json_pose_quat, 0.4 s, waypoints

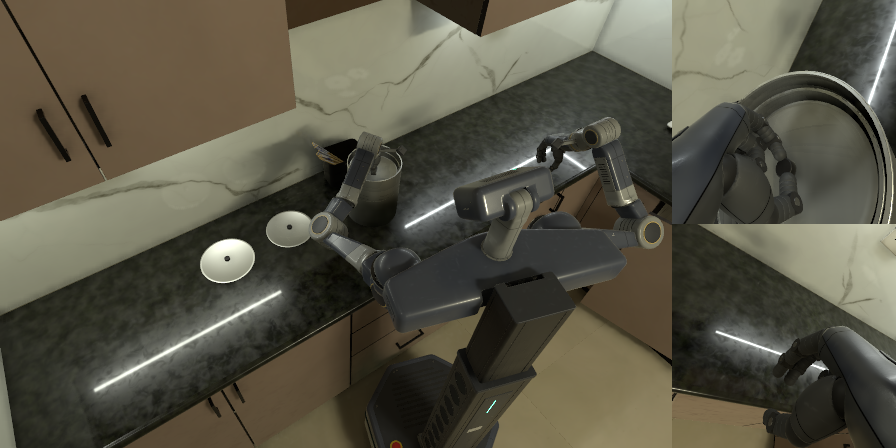R 398 -414 338, 0 0 -100, 100 0 0, 32, tips 15 23 124, 24 71 126, 7 70 125, -10 40 66, -21 39 59. L 656 72 208, 0 0 -100, -93 38 0, 6, tips 18 -31 107, 18 -60 109, 6 -45 63, -10 -43 56, -22 -42 51. Base. Camera -465 487 1321, 63 -15 -77, -26 -97 -2
{"right": {"position": [0.398, -0.414, 0.338], "rotation": [0.001, -0.706, -0.708, 0.000], "gripper": 0.032, "thumb": [0.015, 0.023, 0.124], "index": [0.024, 0.071, 0.126], "middle": [0.007, 0.070, 0.125], "ring": [-0.010, 0.040, 0.066], "little": [-0.021, 0.039, 0.059]}, "left": {"position": [0.656, 0.072, 0.208], "rotation": [0.000, 0.557, -0.830, -0.001], "gripper": 0.006, "thumb": [0.018, -0.031, 0.107], "index": [0.018, -0.060, 0.109], "middle": [0.006, -0.045, 0.063], "ring": [-0.010, -0.043, 0.056], "little": [-0.022, -0.042, 0.051]}, "base": [0.000, 0.000, 0.000]}

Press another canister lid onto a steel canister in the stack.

{"right": {"position": [0.398, -0.414, 0.339], "rotation": [0.000, -0.706, -0.708, 0.000], "gripper": 0.033, "little": [-0.021, 0.039, 0.060]}, "left": {"position": [0.655, 0.072, 0.207], "rotation": [0.001, 0.558, -0.830, -0.002], "gripper": 0.010, "thumb": [0.018, -0.028, 0.107], "index": [0.018, -0.063, 0.109], "ring": [-0.010, -0.042, 0.056]}}
